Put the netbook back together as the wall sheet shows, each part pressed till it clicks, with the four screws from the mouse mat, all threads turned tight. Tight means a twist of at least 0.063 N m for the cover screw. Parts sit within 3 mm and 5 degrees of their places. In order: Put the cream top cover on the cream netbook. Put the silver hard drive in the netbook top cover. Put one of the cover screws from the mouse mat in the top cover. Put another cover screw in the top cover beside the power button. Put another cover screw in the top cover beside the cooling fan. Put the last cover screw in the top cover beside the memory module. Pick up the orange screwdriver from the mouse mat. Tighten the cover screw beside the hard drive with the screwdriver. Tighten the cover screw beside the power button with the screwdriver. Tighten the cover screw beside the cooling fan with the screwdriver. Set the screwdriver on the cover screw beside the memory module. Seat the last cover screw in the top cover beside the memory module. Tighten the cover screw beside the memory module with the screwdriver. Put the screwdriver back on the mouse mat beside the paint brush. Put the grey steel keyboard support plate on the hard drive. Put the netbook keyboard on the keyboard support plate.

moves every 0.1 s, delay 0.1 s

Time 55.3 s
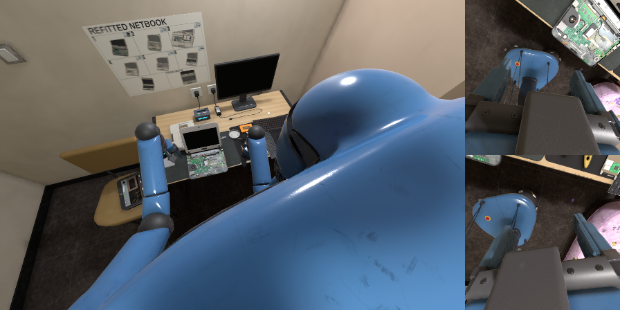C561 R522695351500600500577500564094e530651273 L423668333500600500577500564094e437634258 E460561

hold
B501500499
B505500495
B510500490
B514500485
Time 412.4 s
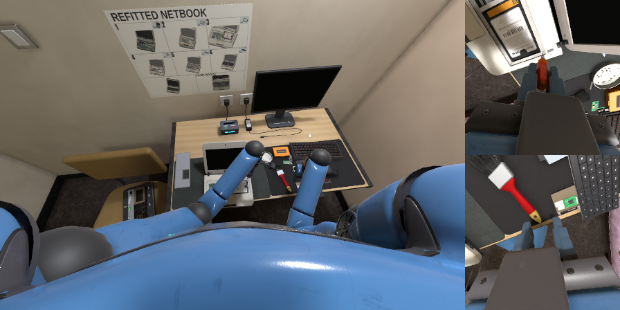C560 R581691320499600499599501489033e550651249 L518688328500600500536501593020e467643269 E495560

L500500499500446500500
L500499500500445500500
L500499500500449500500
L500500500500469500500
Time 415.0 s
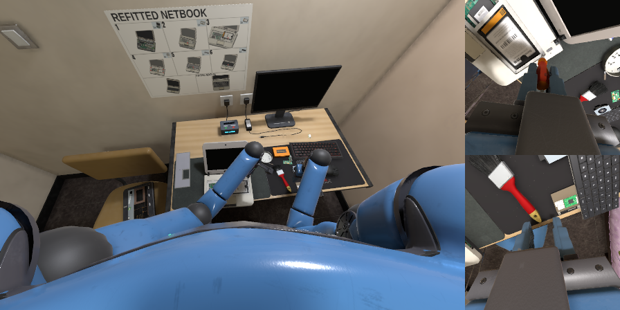C560 R581691320499600500599501489033e550651249 L518690329500600500575500566020e467643269 E495560

L500504500500555500500
L499504500500555500500
L499504500500556500500
L499503500500555500500
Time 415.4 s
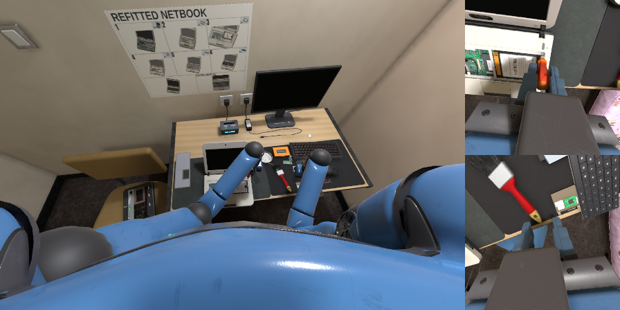C560 R581691320499600500599501489033e550651249 L518690329500600500599500489020e467643269 E495560

L499503500500555501500
L500503500500556501500
L499503500500556500500
L499503500500555500500
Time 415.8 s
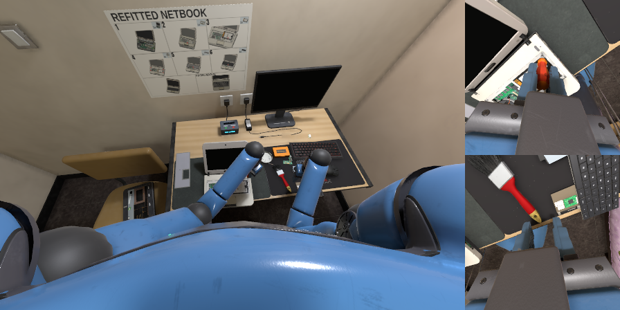C560 R581691320499600499599501489033e550651249 L519690328500600500558500419020e467643269 E495560

L499503500500555500500
L499503500500556500500
L499503500500556500500
L500503500501555500500
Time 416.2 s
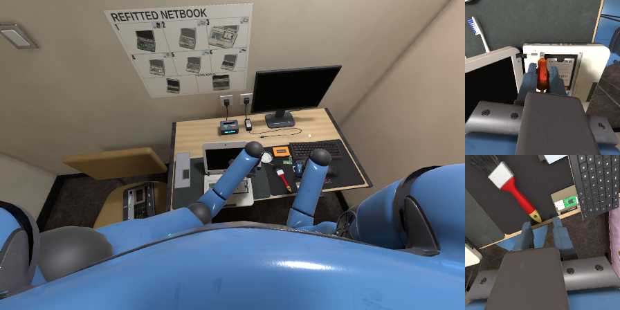C560 R581691320499600500599501489033e550651249 L518690328500600499478499402020e467643269 E495560

L500503500501555500500
L500503501500555500500
L500503501500556500500
L500503500500556500500
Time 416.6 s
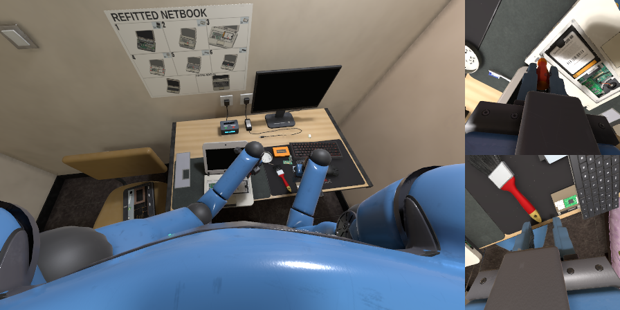C560 R581691320499600500599501489033e550651249 L519690329500600499413499450020e467643269 E495560

L500503500500555500500
L500503500500555499500
L499502500500552499500
L500498500500533500500
